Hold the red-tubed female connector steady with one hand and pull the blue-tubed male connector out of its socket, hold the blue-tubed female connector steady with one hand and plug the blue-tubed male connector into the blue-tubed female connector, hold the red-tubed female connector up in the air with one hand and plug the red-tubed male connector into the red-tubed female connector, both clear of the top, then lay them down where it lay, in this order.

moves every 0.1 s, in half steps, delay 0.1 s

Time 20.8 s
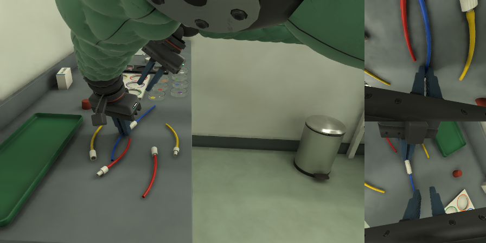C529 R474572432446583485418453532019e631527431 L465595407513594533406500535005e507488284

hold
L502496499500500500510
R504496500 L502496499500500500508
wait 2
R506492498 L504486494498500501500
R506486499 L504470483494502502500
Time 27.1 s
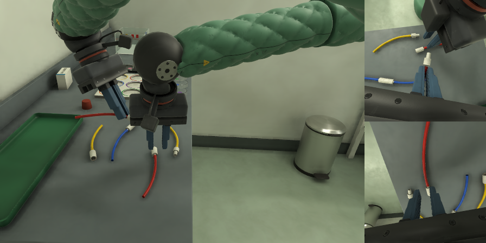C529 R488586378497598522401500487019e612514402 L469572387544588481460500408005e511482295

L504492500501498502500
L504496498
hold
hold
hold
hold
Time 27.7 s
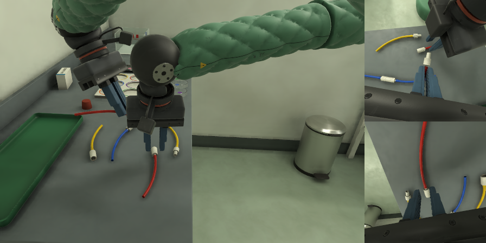C529 R487587378497598522401500487019e611515400 L469571387544588482462500408005e511482294

R503498501 L504496500
hold
hold
hold
R504508500
R505522502500498500500
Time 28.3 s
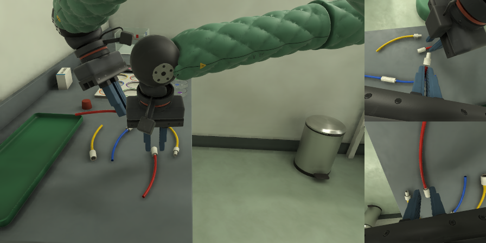C529 R487587378497598522401500487019e611515400 L469571387544588482462500408005e511482294

R503530503 L503496501
R503528503500498500500
R503520501
R503514503
R504506500
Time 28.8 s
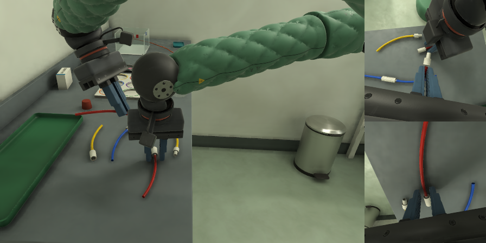C529 R487595379497598521401500485019e610519401 L469571388544588482462500408005e511482295

hold
hold
R502496499500500500481
hold
hold
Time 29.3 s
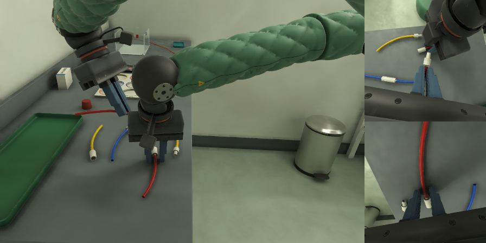C529 R487596379497598522401500485019e610520400 L469571388544588482462500408005e511482295

R504496500
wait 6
R504496498
hold
hold
R504496498
hold
R504492498 L504496498
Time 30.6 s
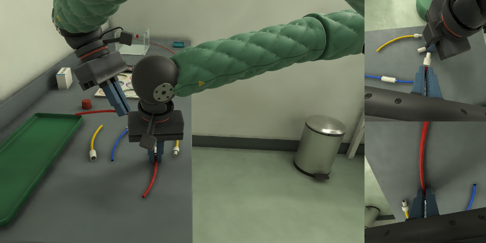C529 R487596379497598522401500485005e610520400 L469571388544588482462500408005e511482295

R506472499500496500500 L511498495
R510452498500488500500 L518500492
R516444496500472500500 L528502488
R520450491500456500500 L531502487
R523460492500448500500 L535504485
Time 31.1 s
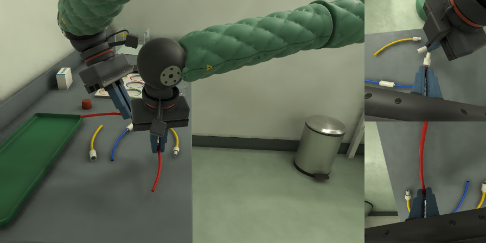C529 R489587378494598521404500471005e612515404 L473572386544588482462500408005e511480292

R525472492500446500500 L535506485
R525480492500446500500 L532506484
R528482490500446500500 L529504487
R530482489498446501500 L526502489
R530484489498450501500 L522500491
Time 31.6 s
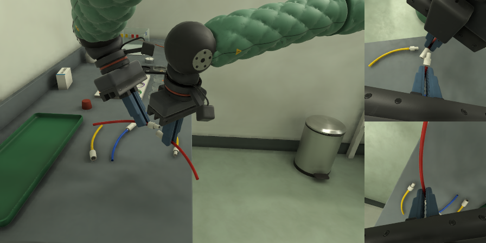C529 R495581376484597516431500427005e620509415 L481575382544588482462500408005e511478286

R530484489499454498500 L520498491
R530482489499462498500 L515498494
R527480491500474500500 L509496496
R523480492500484500500
R516484496
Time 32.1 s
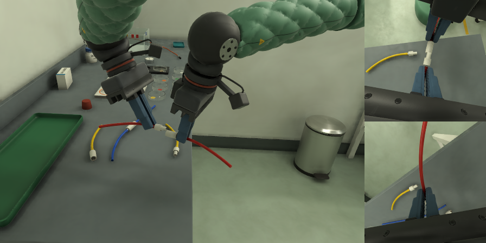C529 R502577373480598509461500408005e626508424 L484575381544588482462500408005e511477283

hold
hold
hold
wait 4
L503496497504500509500
L503496497507500517500
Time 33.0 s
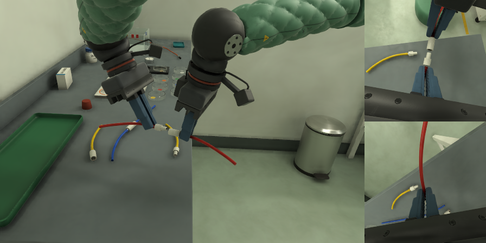C529 R503576373480598508462500408005e628507425 L485575381544588482462500408005e511477283

hold
L502496499502500504500
L503498501
hold
hold
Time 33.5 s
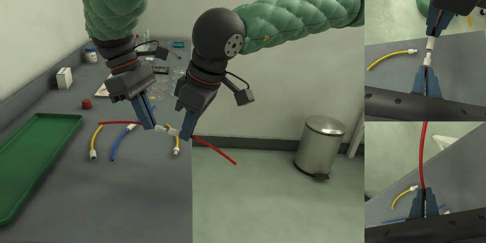C529 R503576373480598508462500408005e628507425 L484575380537592485462500408005e511475280

hold
L506494498
L508496499501500502500
L508496499
L510496498
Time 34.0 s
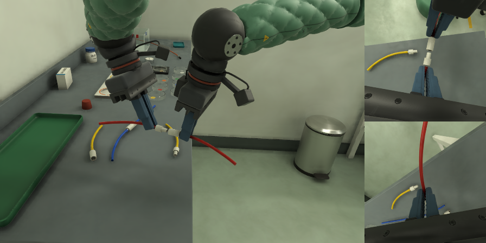C529 R503576373480598508462500408005e628507425 L485575380537592485462500408005e511474280

L509496496
L511496495
L511496495
L511496495
hold
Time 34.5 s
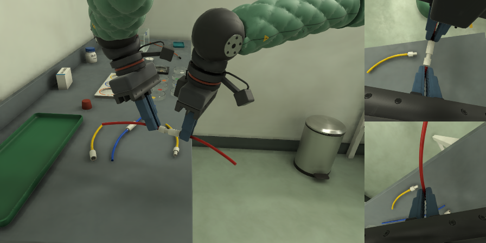C529 R503576373480598508462500408005e628507425 L487575380536592485462500408005e511474278

hold
hold
L510496498
L514496496
L515496494
L517496493
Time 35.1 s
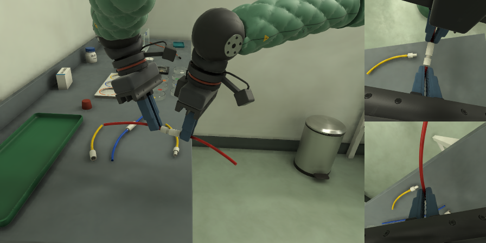C529 R504576373481598508462500408005e628507425 L488575379536592485462500408005e511473278

L519498494
L521498493
L523498492
L523498492
R504496498500500500500 L504496498500500500500
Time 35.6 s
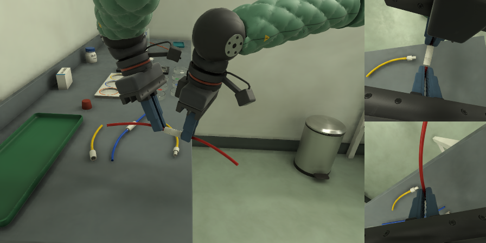C529 R504576372481598508462500408005e628507425 L490575378535592486462500408005e512472276

L503498501499500498500
R502498499
hold
hold
hold
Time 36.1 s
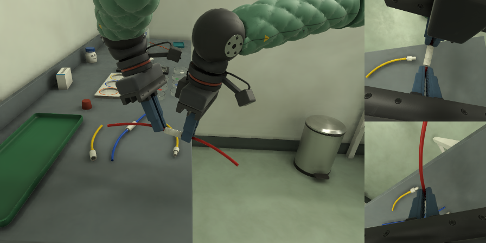C529 R504576372482598508462500408005e628507425 L490575378536592485462500408005e512472276

L501498502499500498500
L499498503
hold
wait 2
L504496498500500500500
hold
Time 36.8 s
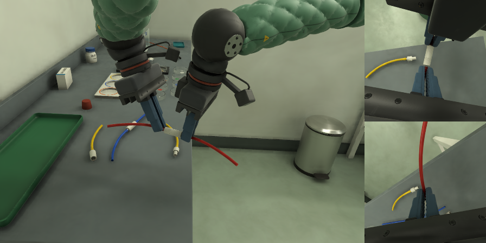C529 R504576373481598508461500408005e628507425 L490575378537592484461500408005e511473277

R504496498
hold
L504496498
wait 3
L503496501500500500514
hold
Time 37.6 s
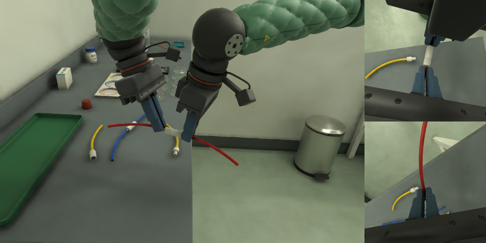C529 R504576372481598508462500408005e628507425 L490575378537591484461500408005e511473277

hold
hold
hold
L500490500
L494480502501498502500
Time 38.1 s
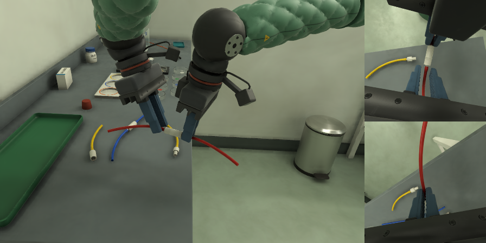C529 R504576372481598508462500408005e628507425 L490575378537591484461500408019e511473277

R496502502500508500500 L489468505
R485512506501520502500 L483460507
R475518508501532502500 L476456510
R470520511501544502500 L471456513
R470518511500550500500 L469458513
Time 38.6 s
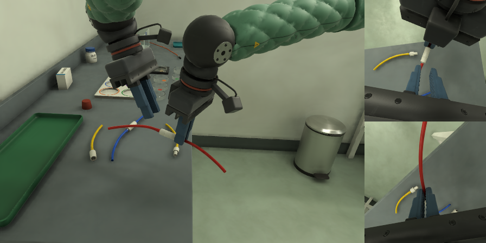C529 R500579374483598511445500416005e625509422 L484566381537592485462500407019e512471278

R472516512501552502500 L472462512
R474518511501552502500 L479466511
R475518508501552502500 L484472509
R475520508501552502500 L485476506
R480522509503550501500 L489480505
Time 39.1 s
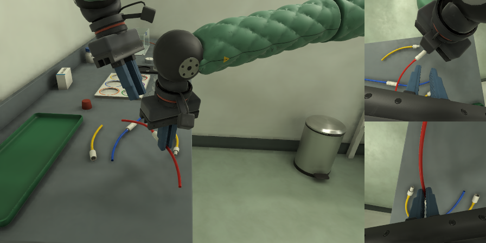C529 R491586377490598518412500452005e617512411 L477558384537592485462500408019e513470282

R483526507503544501500 L494486502
R487528505501536502500
R494528502500526500500
R499524503500514500500
R502516499
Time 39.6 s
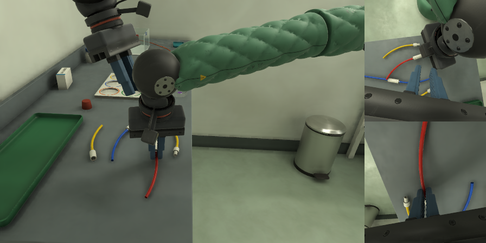C529 R487594378497598521401501484005e611518401 L476556384537592485462500408019e514470283

hold
hold
hold
hold
R502496499500500500510
R502496499500500500509
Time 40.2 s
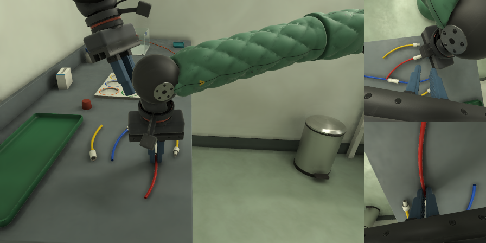C529 R487595379497598521401500485005e610520401 L476556384537592485462500408019e514470283

hold
R504496500
hold
R504484498
R503466497500500500526
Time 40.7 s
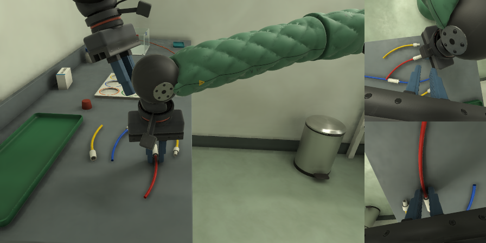C529 R487595379497598521401500485014e610520400 L476556384537592485462500408019e514470283

R504442494
R505422491
R505414491
R507420491
R505432491
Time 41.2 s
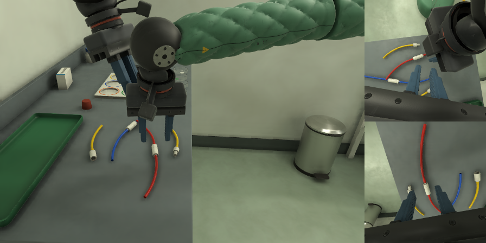C529 R487578377497598521401500485040e611511401 L476556384537592485462500408019e514470283

R503442492
R502464495
R504482498
hold
hold
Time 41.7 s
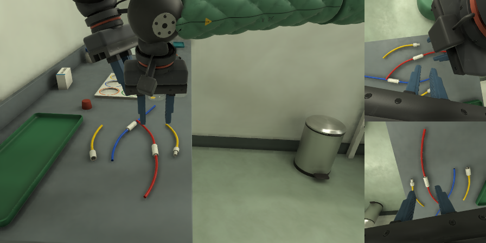C529 R487568376497598521401500485040e611505400 L476556384537592485462500408019e514470283

hold
hold
hold
hold
hold
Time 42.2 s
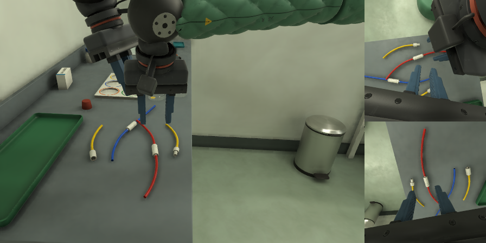C529 R487568376497598521401500485040e611505400 L476556384537592485462500408019e514470283

hold
hold
hold
hold
hold
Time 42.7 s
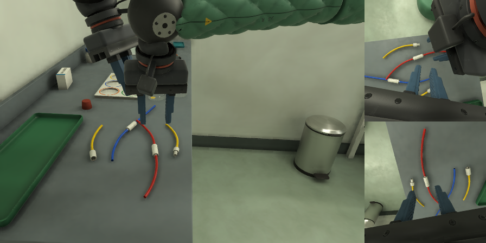C529 R487568376497598521401500485040e611505400 L476556384537592485462500408019e514470283

done
